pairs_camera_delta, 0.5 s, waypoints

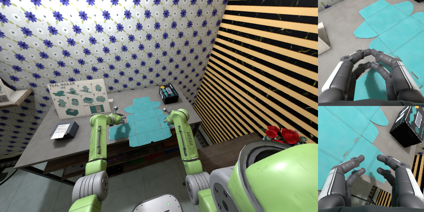R 81 90 819, -14 11 98, 62 -77 17, 28, tips 18 -22 147, 18 22 147, -18 22 146, -18 -23 147. L -292 93 839, 17 3 99, 94 30 -17, 0, tips 18 5 146, 18 -6 146, -18 -5 146, -18 6 146. Base. Camera 1528, 0 -71 -70

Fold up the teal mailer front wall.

R: position x=-36 y=+94 z=-78 rotation rx=+9.2 ry=-4.7 rz=-34.7 grip=+1 thumb thumb_x=+0 thumb_y=+0 thumb_z=+0 index index_x=+0 index_y=+0 index_z=+0 middle middle_x=+0 middle_y=+0 middle_z=+0 ring ring_x=+0 ring_y=+0 ring_z=+0 | L: position x=+49 y=-11 z=+4 rotation rx=+2.8 ry=+19.4 rz=+26.1 grip=+1 thumb thumb_x=+0 thumb_y=-1 thumb_z=-1 index index_x=+0 index_y=+2 index_z=-1 middle middle_x=+0 middle_y=+2 middle_z=-1 ring ring_x=+0 ring_y=-2 ring_z=-1 | base forward=+0 left=+0 turn_left=+0.0
